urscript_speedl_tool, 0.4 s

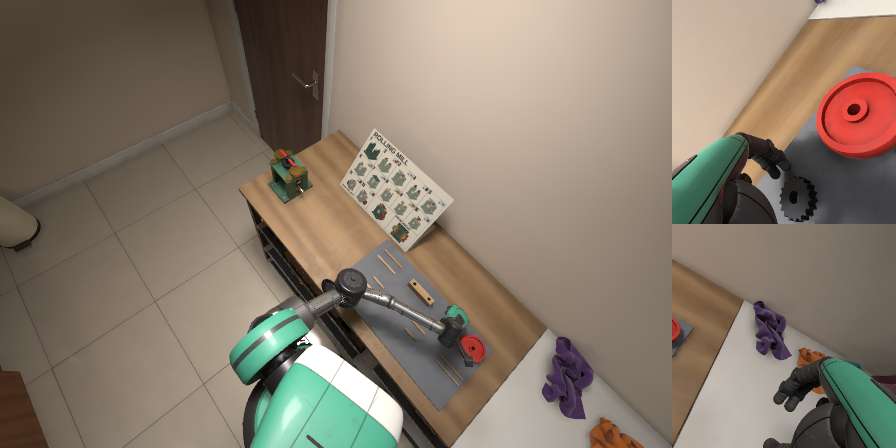R 569 934 -167, 0 100 0, 91 0 42, 35, tips 15 22 124, 24 71 126, 7 72 125, -10 40 66, -21 39 60. L 494 1153 212, -9 99 15, -87 -1 -50, 60, tips 15 -9 125, 24 -85 126, 6 -84 126, -10 -40 66, -21 -39 59. Base. Camera 1187, 7 88 46, 100 -7 0

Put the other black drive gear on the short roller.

speedl(in_tool([0.000, 0.000, 0.000, 0.00, 0.00, 0.00]), a=5) # right
rq_move(163) # right
set_thumb([0.000, 0.000, 0.000]) # right
set_index([0.000, 0.000, 0.000]) # right
set_middle([0.000, 0.000, 0.000]) # right
set_ring([0.000, 0.000, 0.000]) # right
set_little([0.000, 0.000, 0.000]) # right
speedl(in_tool([0.003, -0.001, 0.019, 0.00, 0.00, 0.00]), a=5) # left
rq_move(98) # left
set_thumb([0.000, 0.000, 0.000]) # left
set_index([0.000, 0.002, 0.000]) # left
set_middle([0.000, 0.003, 0.000]) # left
set_ring([0.000, 0.000, 0.000]) # left
set_little([0.000, 0.000, 0.000]) # left
set_base([0.000, 0.000, 0.000])
